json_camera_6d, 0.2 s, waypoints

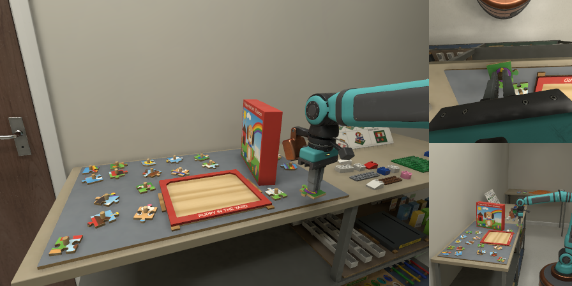R 288 125 659, -1 95 32, -86 16 -49, 10. Camera 400, 1 -95 -31
{"arm": {"position": [0.288, 0.125, 0.659], "rotation": [0.513, 0.276, -0.813, -0.858, 0.159, -0.488], "gripper": 0.010}}

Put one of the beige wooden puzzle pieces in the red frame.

{"arm": {"position": [0.217, 0.130, 0.643], "rotation": [0.548, 0.270, -0.792, -0.836, 0.162, -0.524], "gripper": 0.000}}
